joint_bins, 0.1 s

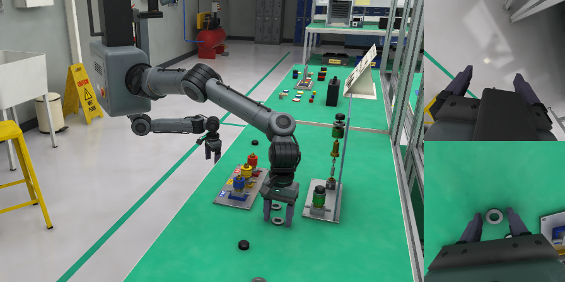R joints -22 108 -33 49 -52 48 29, 212 -856 814, 0 0 -100, -59 81 0, 55. L joints 12 -6 -24 82 -7 -95 31, 461 41 564, 0 0 -100, 0 -100 0, 94. Torso joints 253. Base. Camera -407 -1630 1468, 42 82 -39, 89 -46 0

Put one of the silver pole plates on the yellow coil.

126 128 129 127 129 129 128 68 128 128 128 128 128 128 128 255 128 128 128 128
